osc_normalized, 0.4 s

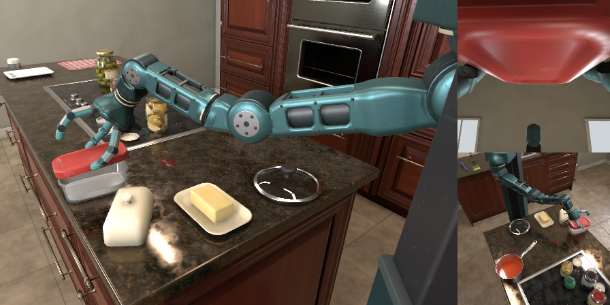R 209 720 126, -41 62 -67, -90 -20 37, 102, tips 0 -64 152, 55 32 152, -45 26 152. Camera -445 298 478, 88 10 -46, 12 -99 2

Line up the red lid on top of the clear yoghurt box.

[-0.005, 0.002, -0.054, 0.000, 0.000, 0.000, -0.20, 0.000, 0.022, 0.004, -0.022, -0.011, 0.005, 0.027, -0.014, 0.000]
